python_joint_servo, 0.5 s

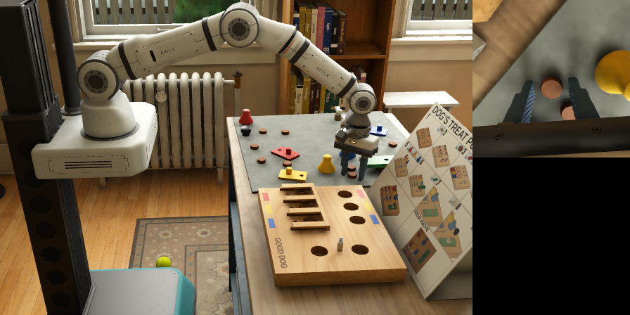R joints 7 65 63 0 54 -59, 725 -83 20, -1 0 -100, -80 61 0, 41. Torso joints 497. Base. Camera 364 -1428 751, 2 89 -45, 100 -2 0
arm.servo_j([0.119, 1.131, 1.092, -0.004, 0.947, -1.037])
arm.gripper.move(0.041)
torso.move(0.497)
base.move(0.000, 0.000, 0.000)

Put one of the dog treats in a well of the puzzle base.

arm.gripper.move(0.021)
